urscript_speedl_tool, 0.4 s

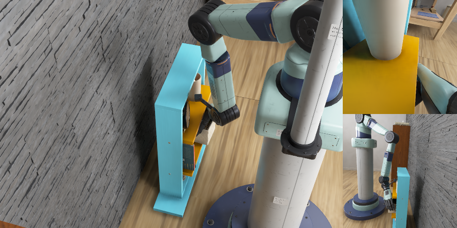R 91 1371 1224, -47 88 5, 34 13 93, 96, tips 15 -21 118, 21 115 118, 4 116 120, -12 115 117, -28 113 96. Camera 1608, -1 73 68, 100 2 0

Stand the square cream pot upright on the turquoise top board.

speedl(in_tool([0.000, -0.002, 0.000, 0.00, -0.02, 0.02]), a=5)
rq_move(0)
set_thumb([0.001, 0.011, 0.008])
set_index([0.000, -0.010, 0.007])
set_middle([0.000, -0.015, 0.008])
set_ring([0.000, -0.013, 0.008])
set_little([0.000, -0.010, 0.007])
